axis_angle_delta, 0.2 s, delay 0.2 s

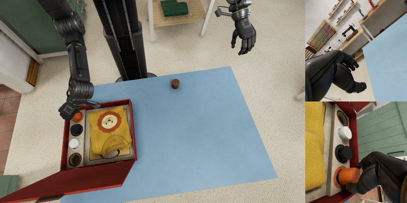R 392 -247 864, -29 -31 -91, 73 -68 0, 23, tips 13 15 104, 12 63 105, 5 38 52, -8 35 47, -18 35 43. L 237 509 1003, 25 6 -97, -95 -19 -26, 40, tips 12 -13 104, 18 -66 105, 3 -66 105, -10 -66 102, -23 -68 92. Base. Camera 666 118 1529, -40 1 -91, 11 99 -4

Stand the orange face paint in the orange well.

right position: -0.1 0.1 -0.2; rotation: -0.11 0.05 -0.99 0.5; gripper: 0.8; thumb: 0.1 1.5 -0.3; index: 0.2 -1.4 -0.3; middle: 0.0 0.0 0.0; ring: 0.0 0.0 0.0; little: 0.0 0.0 0.0
left position: 0.0 0.0 0.0; gripper: 4.0; thumb: 0.0 0.1 0.0; index: 0.0 0.0 0.0; middle: 0.0 -0.1 0.0; ring: 0.0 0.0 0.0; little: 0.0 0.0 0.1
base: 0.0 0.0 0.0
